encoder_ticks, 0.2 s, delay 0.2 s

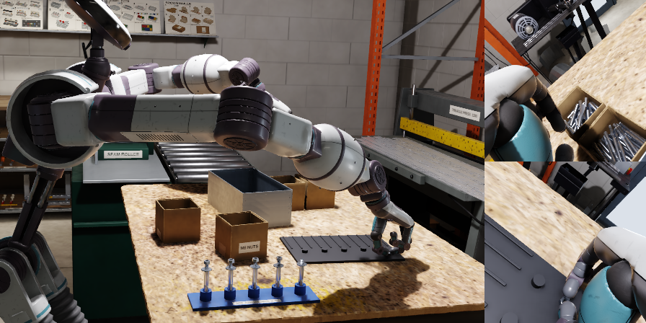R joints 119 26 -123 75 82 -35 41, 910 -85 9, -3 -1 -100, 95 32 -3, 0, tips 24 43 132, 28 70 135, 8 54 82. L joints 128 84 -98 122 73 -68 41, 617 423 222, 0 0 -100, -100 0 0, 8, tips 24 -38 133, 26 -79 136, 9 -54 93. Torso joints 498. Base. Camera 481 -1726 615, 1 98 -21, 100 0 4
3406,2338,653,2898,2976,1651,2519,0,24,43,132,28,70,135,8,54,82,3505,3008,934,3435,2878,1275,2515,8,24,-38,133,26,-79,136,9,-54,93,498,0,0,2048

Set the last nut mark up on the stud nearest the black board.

3430,2350,665,2915,2990,1627,2510,0,25,47,131,28,67,134,8,55,80,3505,3008,934,3436,2878,1274,2515,8,24,-38,133,26,-79,136,9,-54,92,498,0,0,2048
